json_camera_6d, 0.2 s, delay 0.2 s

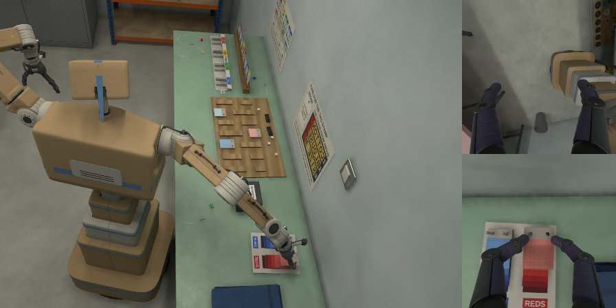R 254 424 1575, 37 55 75, 3 80 -60, 37, tips 0 -25 146, 0 28 147. L -844 -298 1708, -15 60 79, 98 22 2, 126, tips 0 75 146, 0 -74 147. Base. Camera 1528, 15 -60 -79
{"right": {"position": [0.254, 0.424, 1.575], "rotation": [0.930, -0.246, -0.273, 0.035, 0.798, -0.602], "gripper": 0.037, "thumb": [0.000, -0.025, 0.146], "index": [0.000, 0.028, 0.147]}, "left": {"position": [-0.844, -0.298, 1.708], "rotation": [0.158, -0.771, 0.617, 0.976, 0.216, 0.020], "gripper": 0.126, "thumb": [0.000, 0.075, 0.146], "index": [0.000, -0.074, 0.147]}, "base": [0.000, 0.000, 0.000]}

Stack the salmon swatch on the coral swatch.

{"right": {"position": [0.253, 0.427, 1.579], "rotation": [0.931, -0.244, -0.272, 0.031, 0.795, -0.606], "gripper": 0.022, "thumb": [0.000, 0.003, 0.133], "index": [0.000, -0.013, 0.127]}, "left": {"position": [-0.844, -0.298, 1.708], "rotation": [0.158, -0.771, 0.617, 0.976, 0.215, 0.020], "gripper": 0.126, "thumb": [0.000, 0.075, 0.146], "index": [0.000, -0.074, 0.147]}, "base": [0.000, 0.000, 0.000]}
